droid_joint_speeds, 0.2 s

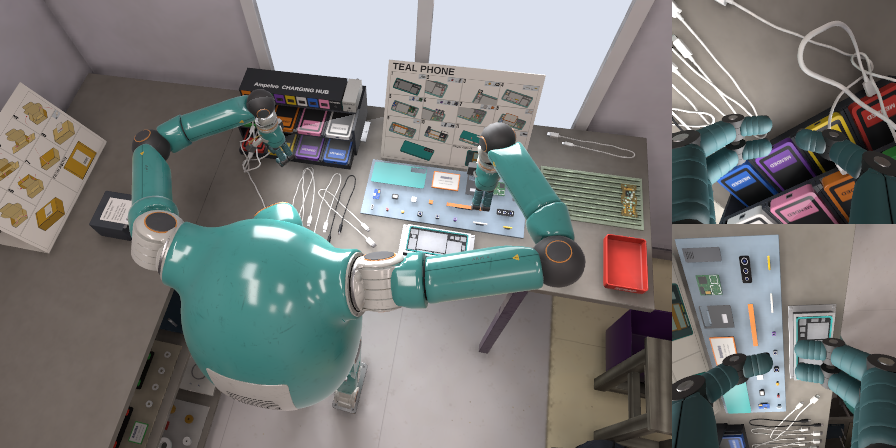R joints 48 99 -40 113 -80 86 29, 360 -428 193, -1 1 -100, -100 -1 1, 18, tips 0 -18 129, 12 17 130, -12 17 131. L joints 70 48 -57 101 -104 96 118, 456 148 111, 2 1 -100, 58 81 2, 20, tips 0 19 130, 12 -18 131, -12 -18 131. Torso joints 486. Base. Camera -354 -322 1348, 44 18 -88, 21 -97 -9

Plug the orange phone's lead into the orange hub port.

[0.00, 0.00, 0.00, -0.01, 0.00, 0.00, 0.00, 0.85, 0.000, 0.000, 0.000, 0.000, 0.000, 0.000, 0.000, 0.000, 0.000, -0.09, 0.15, -0.10, 0.46, 0.03, -0.10, -1.10, 0.84, 0.000, 0.000, 0.000, 0.000, 0.000, 0.000, 0.000, 0.000, 0.000, 0.000, 0.000, 0.000, 0.00]
